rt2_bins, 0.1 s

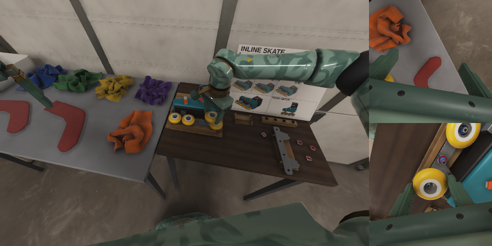R 483 -179 911, -1 -1 -100, 92 39 -1, 59. L 398 320 1108, 0 0 -100, -45 89 0, 110. Base. Camera 159 -12 1316, 60 -10 -80, -16 -99 0

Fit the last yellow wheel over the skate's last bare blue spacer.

0 131 132 120 128 128 128 142 128 128 128 128 128 128 0 128 128 128
